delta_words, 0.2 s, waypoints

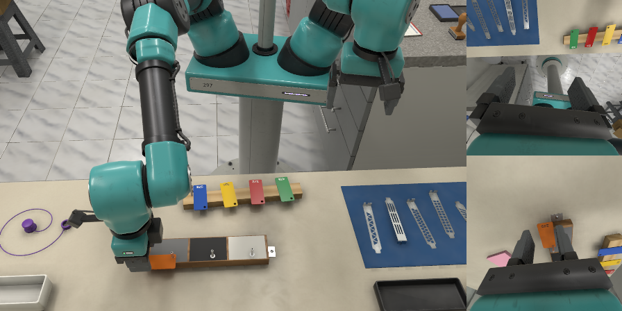R -177 643 367, 0 100 -1, -4 1 100, 40. L 228 437 561, 0 100 0, -98 0 18, 94. Camera 703, -1 72 70, 100 1 0

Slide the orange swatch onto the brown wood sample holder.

R left 2 down 24 away 2 tipaway 0 close 4
